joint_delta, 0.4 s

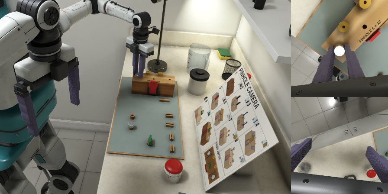R joints 132 48 -87 113 -49 108 -90, 311 -196 332, 0 0 -100, 29 96 0, 128. L joints 107 81 -103 113 94 -92 -89, 382 404 107, 0 0 -100, 86 -51 0, 24. Torso joints 362. Base. Camera 612 -649 789, -14 79 -60, 97 23 8

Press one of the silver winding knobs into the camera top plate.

R499495499494499500499500 L521497442496492535495476 T499 B500500500
